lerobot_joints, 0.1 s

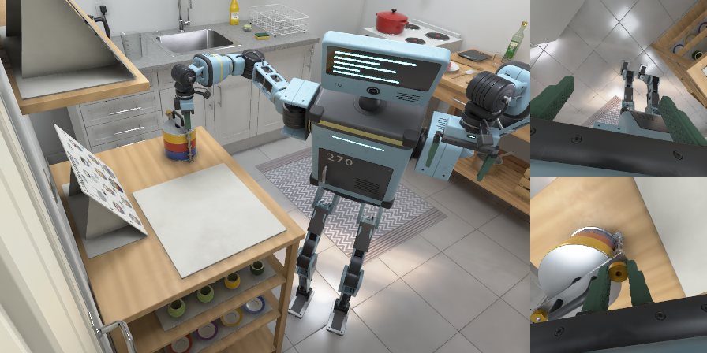R joints 97 130 -73 105 -79 92 -154, 140 -673 184, 0 0 -100, 76 65 0, 23. L joints 18 140 40 105 147 -97 41, 341 266 435, 0 0 -100, 0 -100 0, 110. Torso joints 440. Base. Camera 1235 118 970, -73 -29 -62, -41 91 6
{"right_j1.pos": 97.3, "right_j2.pos": 130.0, "right_j3.pos": -73.2, "right_j4.pos": 105.1, "right_j5.pos": -79.1, "right_j6.pos": 92.3, "right_j7.pos": -154.0, "right_grip.pos": 21, "left_j1.pos": 17.7, "left_j2.pos": 140.4, "left_j3.pos": 39.6, "left_j4.pos": 105.5, "left_j5.pos": 146.7, "left_j6.pos": -96.7, "left_j7.pos": 40.5, "left_grip.pos": 100, "t1.pos": 440.3, "forward.pos": 0.0, "left.pos": 0.0, "turn_left.pos": 0.0}

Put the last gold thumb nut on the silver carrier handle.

{"right_j1.pos": 97.5, "right_j2.pos": 130.1, "right_j3.pos": -74.6, "right_j4.pos": 105.5, "right_j5.pos": -79.5, "right_j6.pos": 90.9, "right_j7.pos": -154.0, "right_grip.pos": 0, "left_j1.pos": 17.7, "left_j2.pos": 140.4, "left_j3.pos": 39.6, "left_j4.pos": 105.5, "left_j5.pos": 146.7, "left_j6.pos": -96.7, "left_j7.pos": 40.5, "left_grip.pos": 100, "t1.pos": 440.3, "forward.pos": 0.1, "left.pos": -0.1, "turn_left.pos": 0.0}
